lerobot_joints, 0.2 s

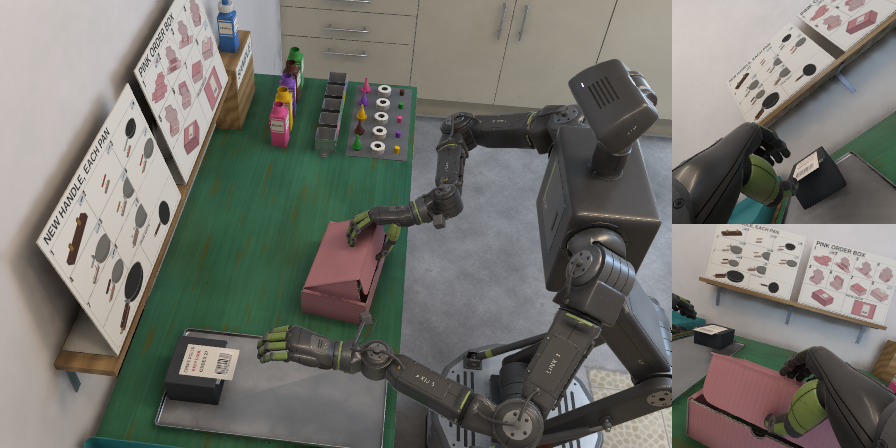R joints 57 32 -82 122 -5 -74 103, 493 2 927, 45 41 -79, 89 -12 44, 60, tips 15 8 125, 21 80 125, 4 85 126, -12 87 121, -28 85 109. L joints 31 48 -38 90 -30 -24 84, 661 320 932, 79 -1 -62, -62 2 -79, 30, tips 15 -24 124, 21 -69 125, 4 -69 125, -12 -70 122, -27 -72 109. Torso joints 401. Base. Camera 452 1118 2160, 7 -69 -72, -99 -12 2
{"right_j1.pos": 56.9, "right_j2.pos": 31.9, "right_j3.pos": -81.7, "right_j4.pos": 121.8, "right_j5.pos": -4.6, "right_j6.pos": -74.3, "right_j7.pos": 103.5, "right_grip.pos": 62, "right_thumb_x.pos": 15.2, "right_thumb_y.pos": 8.0, "right_thumb_z.pos": 124.5, "right_index_x.pos": 21.3, "right_index_y.pos": 80.5, "right_index_z.pos": 125.3, "right_middle_x.pos": 4.2, "right_middle_y.pos": 84.6, "right_middle_z.pos": 125.8, "right_ring_x.pos": -12.0, "right_ring_y.pos": 86.9, "right_ring_z.pos": 121.2, "right_little_x.pos": -27.5, "right_little_y.pos": 84.8, "right_little_z.pos": 109.2, "left_j1.pos": 31.5, "left_j2.pos": 47.8, "left_j3.pos": -38.5, "left_j4.pos": 90.1, "left_j5.pos": -30.2, "left_j6.pos": -23.8, "left_j7.pos": 84.4, "left_grip.pos": 31, "left_thumb_x.pos": 15.1, "left_thumb_y.pos": -24.4, "left_thumb_z.pos": 124.1, "left_index_x.pos": 21.1, "left_index_y.pos": -69.1, "left_index_z.pos": 125.3, "left_middle_x.pos": 4.2, "left_middle_y.pos": -68.9, "left_middle_z.pos": 125.1, "left_ring_x.pos": -12.3, "left_ring_y.pos": -69.5, "left_ring_z.pos": 121.8, "left_little_x.pos": -27.5, "left_little_y.pos": -71.9, "left_little_z.pos": 109.0, "t1.pos": 400.8, "forward.pos": 0.0, "left.pos": 0.0, "turn_left.pos": 0.0}

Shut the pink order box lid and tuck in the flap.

{"right_j1.pos": 55.4, "right_j2.pos": 32.0, "right_j3.pos": -84.4, "right_j4.pos": 121.8, "right_j5.pos": -10.4, "right_j6.pos": -74.2, "right_j7.pos": 105.7, "right_grip.pos": 47, "right_thumb_x.pos": 14.5, "right_thumb_y.pos": 12.1, "right_thumb_z.pos": 124.5, "right_index_x.pos": 21.7, "right_index_y.pos": 80.1, "right_index_z.pos": 125.3, "right_middle_x.pos": 3.7, "right_middle_y.pos": 81.6, "right_middle_z.pos": 125.8, "right_ring_x.pos": -12.1, "right_ring_y.pos": 85.9, "right_ring_z.pos": 121.3, "right_little_x.pos": -27.2, "right_little_y.pos": 84.5, "right_little_z.pos": 109.3, "left_j1.pos": 31.6, "left_j2.pos": 47.8, "left_j3.pos": -38.5, "left_j4.pos": 90.1, "left_j5.pos": -30.1, "left_j6.pos": -23.8, "left_j7.pos": 84.3, "left_grip.pos": 31, "left_thumb_x.pos": 15.3, "left_thumb_y.pos": -24.3, "left_thumb_z.pos": 124.1, "left_index_x.pos": 21.1, "left_index_y.pos": -69.2, "left_index_z.pos": 125.2, "left_middle_x.pos": 4.2, "left_middle_y.pos": -68.5, "left_middle_z.pos": 124.7, "left_ring_x.pos": -12.4, "left_ring_y.pos": -69.4, "left_ring_z.pos": 121.8, "left_little_x.pos": -27.5, "left_little_y.pos": -72.3, "left_little_z.pos": 109.2, "t1.pos": 400.5, "forward.pos": 0.0, "left.pos": 0.1, "turn_left.pos": 0.0}
